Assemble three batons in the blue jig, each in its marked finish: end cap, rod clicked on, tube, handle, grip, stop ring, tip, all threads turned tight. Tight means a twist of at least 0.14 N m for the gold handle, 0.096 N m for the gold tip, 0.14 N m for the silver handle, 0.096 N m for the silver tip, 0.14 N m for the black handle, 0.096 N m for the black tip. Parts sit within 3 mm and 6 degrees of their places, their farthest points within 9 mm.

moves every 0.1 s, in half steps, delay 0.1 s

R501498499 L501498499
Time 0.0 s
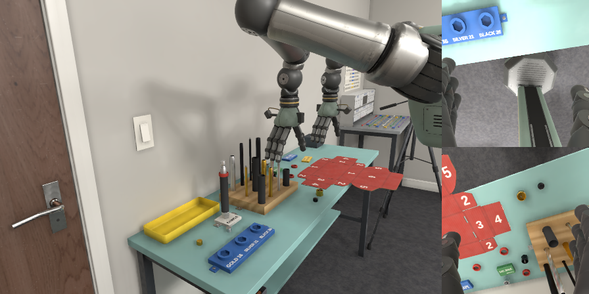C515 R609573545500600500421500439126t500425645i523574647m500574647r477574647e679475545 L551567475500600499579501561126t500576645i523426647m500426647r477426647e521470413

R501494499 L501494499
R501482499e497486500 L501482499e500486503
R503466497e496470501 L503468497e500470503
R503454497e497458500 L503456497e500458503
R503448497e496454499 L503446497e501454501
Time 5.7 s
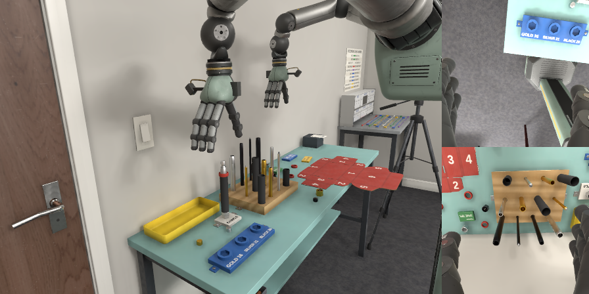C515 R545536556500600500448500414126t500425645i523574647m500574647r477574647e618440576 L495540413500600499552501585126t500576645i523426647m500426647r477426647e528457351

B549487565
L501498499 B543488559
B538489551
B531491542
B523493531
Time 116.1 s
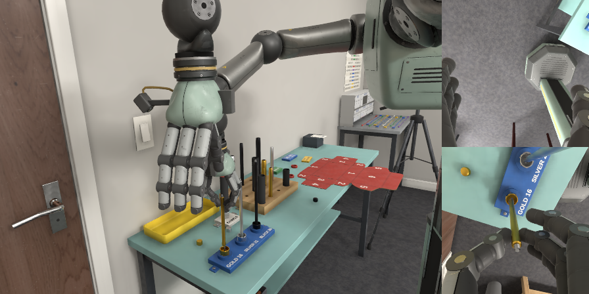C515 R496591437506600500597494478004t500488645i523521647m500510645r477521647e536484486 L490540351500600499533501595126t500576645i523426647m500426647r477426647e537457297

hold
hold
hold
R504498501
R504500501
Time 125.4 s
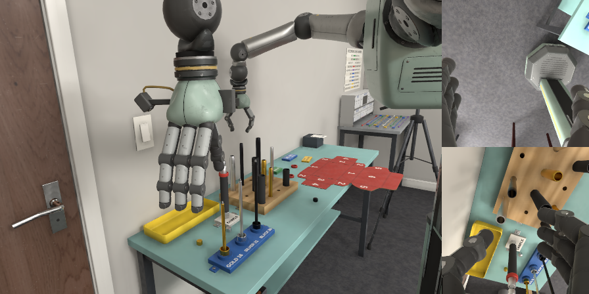C515 R518563559500600500598500478051t500465645i523533647m500533646r477533647e587463557 L490540351500600499533501595126t500576645i523426647m500426647r477426647e537457297

R506520520e496520501
R504510507e494516500
Re497508500
R503498497
hold
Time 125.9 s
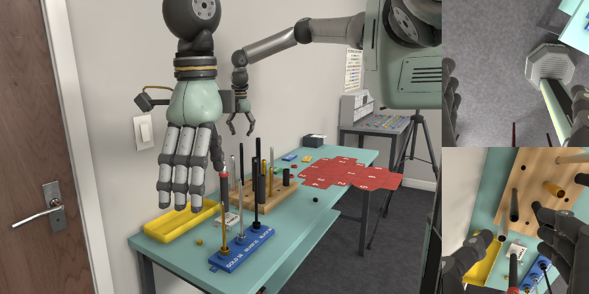C515 R518567564500600500598500478051t500465645i523533647m500533646r477533647e587465558 L490540351500600499533501595126t500576645i523426647m500426647r477426647e537457297

hold
hold
R500500497
hold
R500498497
hold
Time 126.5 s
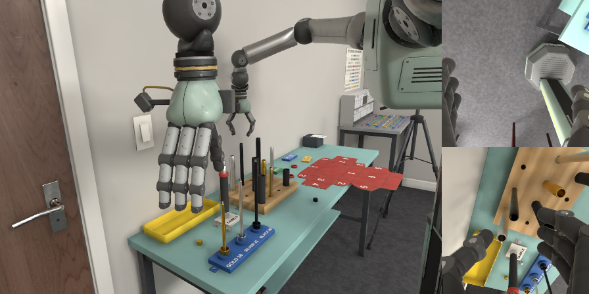C515 R518568563500600500598500478051t500465645i523533647m500533646r477534647e587466558 L490540351500600499533501595126t500576645i523426647m500426647r477426647e537457297

hold
hold
R504506501t500504500i500496500m500497500r500496500
R504514501t500506500i500493500m500493500r500493500
R504524501i500495500m500494500r500495500
R504534501t500506500i500494500m500495500r500494500
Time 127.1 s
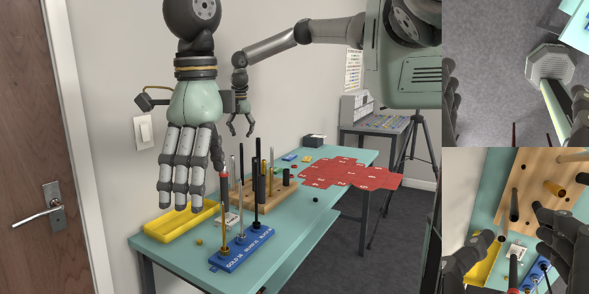C515 R518570563500600500598500478043t500468645i523529647m500529647r477529647e586467557 L490540351500600499533501595126t500576645i523426647m500426647r477426647e537457297

R504542501t500506499i500494499m500495500r500494499
R503544503t500505498i500497499m500498499r500497499e490536499
R501542501t500517495i500492498m500492498r500492498e490536499
R503538500t500502500i500499500m500498500r500499500
R501526499t500509497i500495499m500495499r500495499
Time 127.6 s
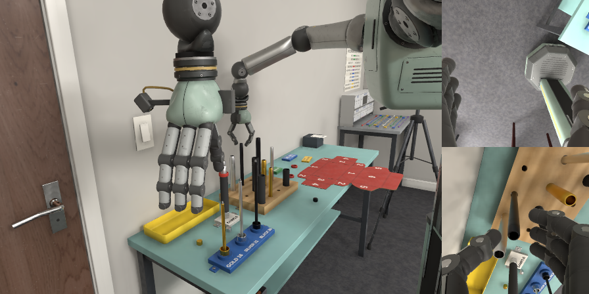C515 R518581564500600500598500478025t500480643i523522646m500522645r477522646e584475557 L490540351500600499533501595126t500576645i523426647m500426647r477426647e537457297

R504518499t500495502i500502501m500502501r500502501
hold
hold
R503498500
R503500500
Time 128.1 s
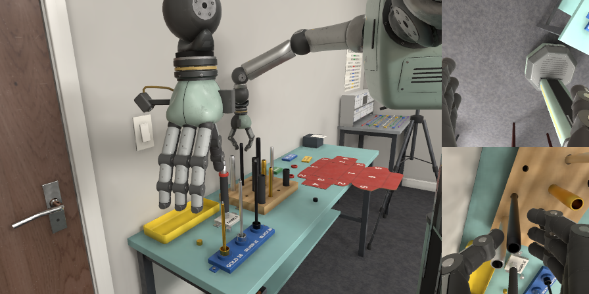C515 R518585564500600500598500478028t500477645i523522646m500523646r477522646e584476557 L490540351500600499533501595126t500576645i523426647m500426647r477426647e537457297

hold
hold
hold
Rt500508500m500489500
Rm500484496
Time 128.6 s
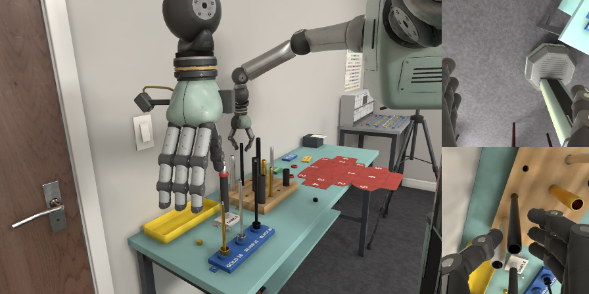C515 R518585564500600500598500478029t500476645i523523646m500523646r477523646e584476557 L490540351500600499533501595126t500576645i523426647m500426647r477426647e537457297

Rm500483496
Rt500503500m500484494
Rt500504500m500483493
Rt500507499m500482491
Rt500511498m500482490
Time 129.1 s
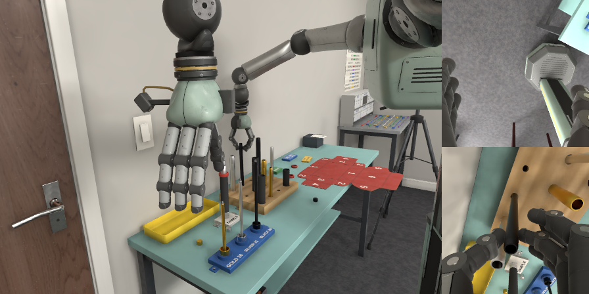C515 R518585564500600500598500478011t500479646i523523646m500508644r477523646e584476557 L490540351500600499533501595126t500576645i523426647m500426647r477426647e537457297

Rt500516496m500482490
Rt500519493
Rt500522491
hold
hold
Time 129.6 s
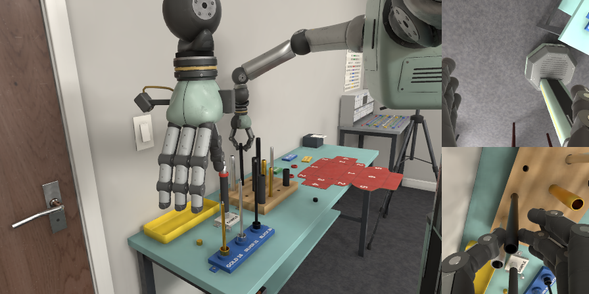C515 R518585564500600500598500478010t500483646i523523646m500511645r477523646e584476557 L490540351500600499533501595126t500576645i523426647m500426647r477426647e537457297

hold
R501486499
R503470497
R503448491
R504426482
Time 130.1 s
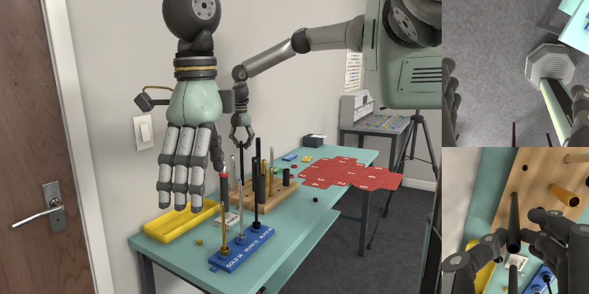C515 R518579563500600500598500478010t500484646i523523646m500511645r477523646e586473558 L490540351500600499533501595126t500576645i523426647m500426647r477426647e537457297

R504410459
R507404436
R507406419e503454494
R506412408e491444486
R506420402e486438480
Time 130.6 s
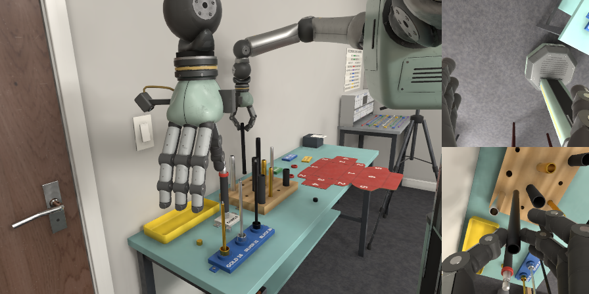C515 R520555545500600500598501478010t500484646i523523646m500511645r477523646e590461558 L490540351500600499533501595126t500576645i523426647m500426647r477426647e537457297

R508420401e483434475
R508424404e481430468
R508424401e477436463
R508424401e479434459
R508424401e478434453
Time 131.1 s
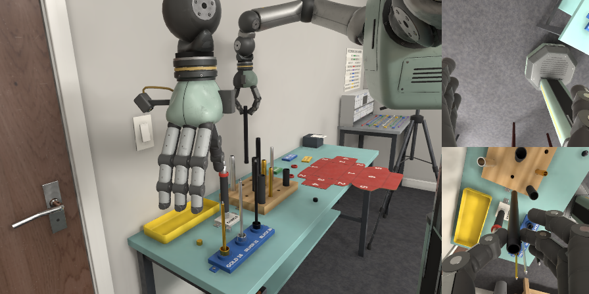C515 R521534518500600500598500478010t500484646i523523646m500511645r477523646e586442550 L490540351500600499533501595126t500576645i523426647m500426647r477426647e537457297

R508426401e480428446
R509426400e480434444
R509428397500500500500e478444442
R509432397e483440435
R508438401e484444434
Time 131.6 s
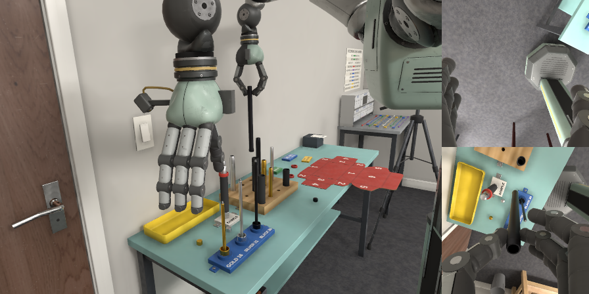C515 R523513487500600501598500478010t500484646i523523646m500511645r477523646e582424534 L490540351500600499533501595126t500576645i523426647m500426647r477426647e537457297

R508448407e481462442
R508468418e476480453
R507488436
R504504462
R503512483
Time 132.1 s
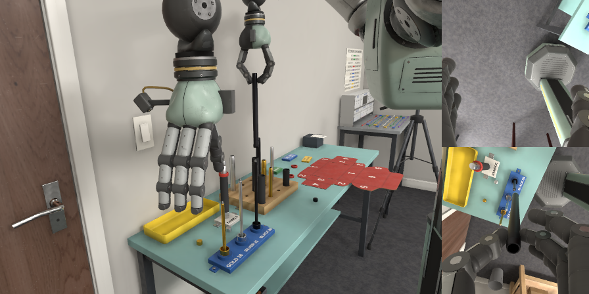C515 R524509469500600501598500478010t500484646i523523646m500511645r477523646e577418523 L490540351500600499533501595126t500576645i523426647m500426647r477426647e537457298

R504508496
hold
R504498501
hold
hold
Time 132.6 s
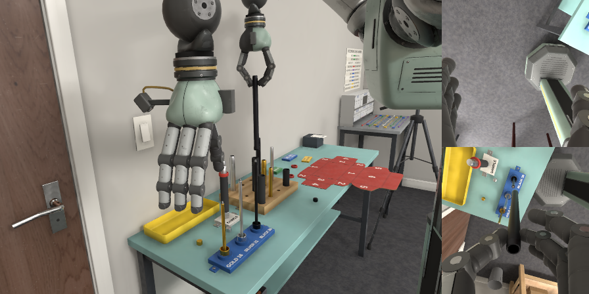C515 R524509469500600500598500478010t500484646i523523646m500511645r477523646e576419523 L490540351500600499533501595126t500576645i523426647m500426647r477426647e537457297

hold
R504500504
hold
hold
hold
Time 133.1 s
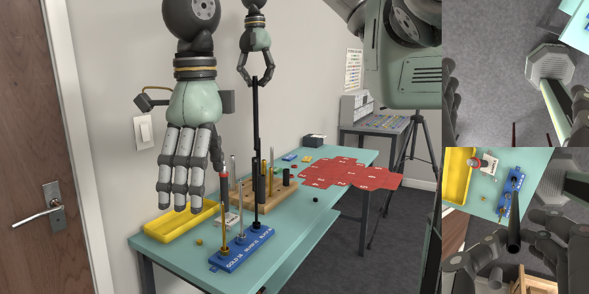C515 R524510469500600500598500478010t500484646i523523646m500511645r477523646e576419523 L490540351500600499533501595126t500576645i523426647m500426647r477426647e537457297

R504498501
hold
R503500503
R503504506
R503512508
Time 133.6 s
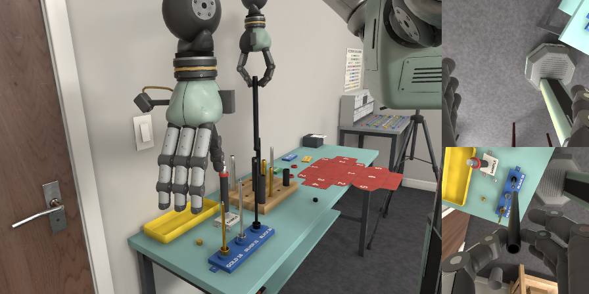C515 R524510470500600500598500478010t500484646i523523646m500511645r477523646e576419523 L490540351500600499533501595126t500576645i523426647m500426647r477426647e537457297

R504520510503500500500
R504524513
R504524513
R503520511501500501500
R503512508
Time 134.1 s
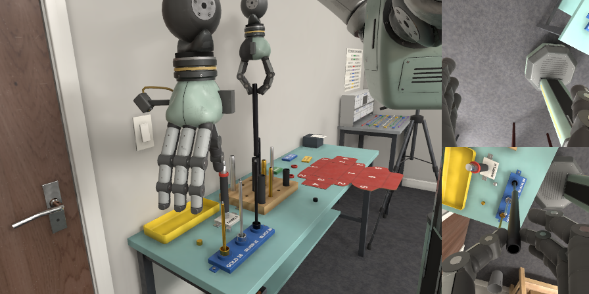C515 R524517473500600502598500478010t500484646i523523646m500511645r477523646e574422525 L490540351500600499533501595126t500576645i523426647m500426647r477426647e537457297

R504506504
hold
hold
R503498503
hold
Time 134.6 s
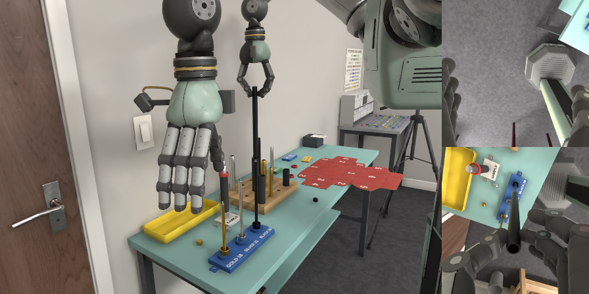C515 R524518473500600502598500478010t500484646i523523646m500511645r477523646e574422525 L490540351500600499533501595126t500576645i523426647m500426647r477426647e537457297

R503498500
R501498496
R501502496
R503510497
R503514500
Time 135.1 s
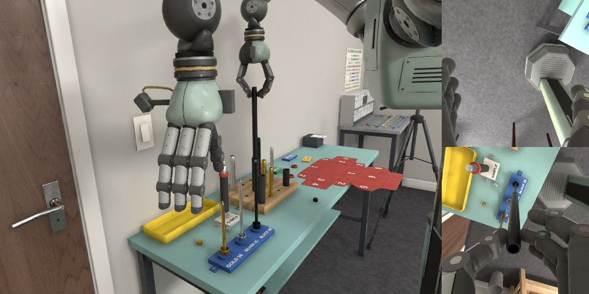C515 R524519472500600502598500478010t500484646i523523646m500511645r477523646e573423524 L490540351500600499533501595126t500576645i523426647m500426647r477426647e537457297

R504514501
R503514503
R503516503
R504512501e494502494
hold
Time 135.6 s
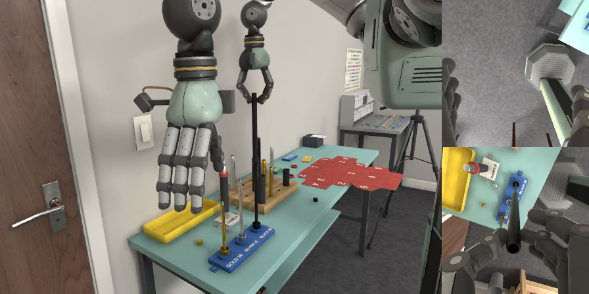C515 R524523472500600502598500478010t500484646i523523646m500511645r477523646e571425525 L490540351500600499533501595126t500576645i523426647m500426647r477426647e537457297

hold
hold
hold
R503506503
R503518503
R503532503
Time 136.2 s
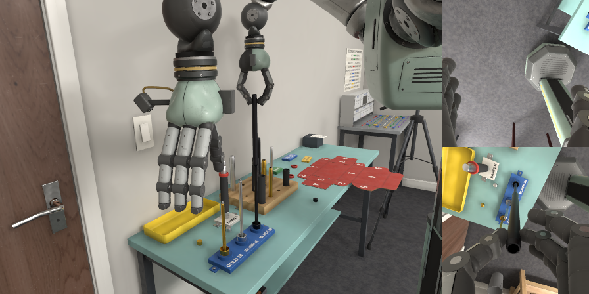C515 R524524472500600502598501478010t500484646i523523646m500511645r477523646e570425525 L490540351500600499533501595126t500576645i523426647m500426647r477426647e537457297

R504544501
R503562503
R503578503
R504588504e462546496
R504594504
